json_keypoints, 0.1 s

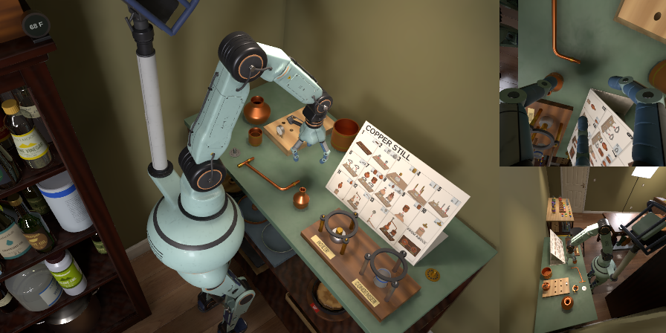R 390 -58 1030, 0 0 -100, 98 -19 0, 87, tips 0 -51 146, 45 26 147, -44 26 147. Base. Camera -386 -792 2157, 38 54 -75, 82 -57 0
{"arm": {"points": [389.6, -57.4, 1149.9, 337.2, -47.4, 1029.8, 442.2, -67.8, 1030.0], "thumb": [0.0, -51.5, 146.3], "index": [44.6, 25.8, 146.8], "middle": [-44.5, 26.0, 146.6]}, "base": [0.0, 0.0, 0.000]}

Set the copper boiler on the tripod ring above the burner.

{"arm": {"points": [398.9, -6.6, 1147.9, 346.6, 4.5, 1027.8, 452.0, -15.9, 1028.0], "thumb": [0.0, -52.3, 146.5], "index": [44.7, 26.0, 146.8], "middle": [-44.6, 26.2, 146.5]}, "base": [-0.1, 0.0, 0.000]}
